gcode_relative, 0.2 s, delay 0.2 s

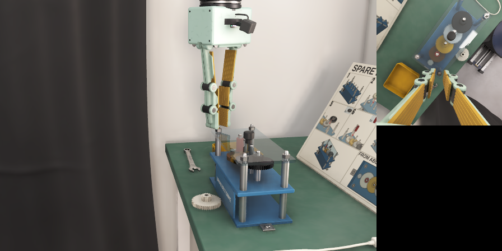R 710 -571 162, -1 0 -100, -49 87 1, 24. Base. Camera -143 -348 370, 95 -17 -25, -18 -98 0

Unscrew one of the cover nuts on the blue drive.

G4 P0
